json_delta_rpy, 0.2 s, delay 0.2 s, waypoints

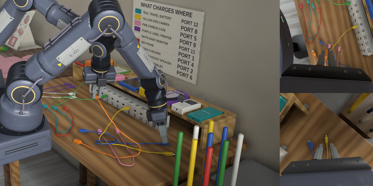R 480 -420 69, 18 -19 -97, -72 -69 0, 24. L 352 -173 183, 13 35 -93, 94 -35 0, 11. Base. Camera -403 -1260 696, 62 70 -35, 76 -65 5

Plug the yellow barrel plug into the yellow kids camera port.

{"right": {"position": {"x": -0.2, "y": -0.3, "z": -0.2}, "rotation": {"roll": 0.0, "pitch": 0.0, "yaw": 0.3}}, "left": {"position": {"x": -0.3, "y": -1.0, "z": 0.5}, "rotation": {"roll": 0.0, "pitch": 0.0, "yaw": -0.1}, "grip": 0.00}}
